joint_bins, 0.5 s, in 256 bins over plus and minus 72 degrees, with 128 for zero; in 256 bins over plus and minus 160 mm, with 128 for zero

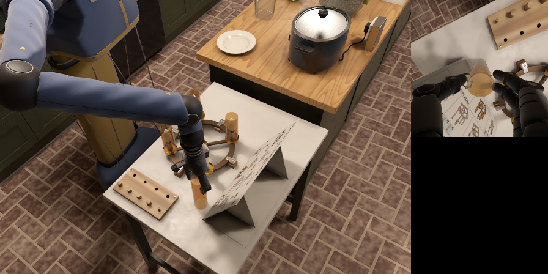R joints 102 50 -125 98 -64 4 -9, 762 -416 161, 0 0 -100, -83 56 0, 55, tips 0 -39 176, 15 38 178, -15 38 179. Torso joints 842. Base. Camera 1180 -1000 1255, -34 54 -77, 88 46 -7

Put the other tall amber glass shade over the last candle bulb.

128 128 128 128 128 128 128 74 128 131 128 128 124 128 128 124 127 128 128 128 128
